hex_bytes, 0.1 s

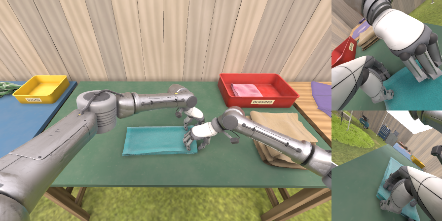R 135 625 413, -12 99 0, -99 -12 1, 35, tips 14 25 134, 25 76 135, 6 76 135, -12 77 132. L 135 625 524, -12 99 0, -99 -12 0, 36, tips 14 -25 134, 25 -77 136, 7 -77 136, -12 -77 132. Base. Head 0 43. Camera 646, 0 68 73, 100 0 0

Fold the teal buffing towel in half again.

80280B816800800800A9F800800800800800800800800800800800800800800800800800800A78800800800800800800800800800800800800800800800800800
